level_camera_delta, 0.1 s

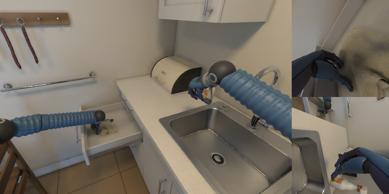R 275 370 610, 39 85 36, -67 0 74, 18, tips 15 25 144, 23 58 142, 6 58 142, -11 58 138. L -400 818 848, -22 97 -6, 47 5 -88, 63, tips 13 -2 143, 23 -80 142, 6 -80 142, -11 -81 137. Camera 1457, 0 51 86, 100 0 0

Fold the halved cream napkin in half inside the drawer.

R500500500500500500499t499499500i500500500m500500500r500500500 L500504499501500500508t502505499i500498500m500498500r500498500
